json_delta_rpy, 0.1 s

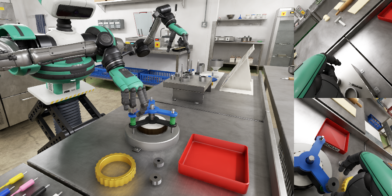R 558 -97 131, -1 0 -100, 100 -5 -1, 46, tips 17 12 125, 24 73 125, 6 73 125, -10 41 66, -21 39 60. L 467 378 267, 0 0 -100, -100 0 0, 72, tips 15 12 123, 15 -105 124, 6 -44 75, -10 -41 66, -21 -39 60. Base. Camera 905 -506 369, -55 76 -35, 81 58 0

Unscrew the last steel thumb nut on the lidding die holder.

{"right": {"position": {"x": -7.0, "y": 4.9, "z": 0.5}, "rotation": {"roll": 0.1, "pitch": 0.1, "yaw": -2.2}, "grip": 0.36, "thumb": {"thumb_x": -1.1, "thumb_y": 1.8, "thumb_z": 0.1}}, "base": {"forward": 0.0, "left": -0.4, "turn_left": 0.0}}
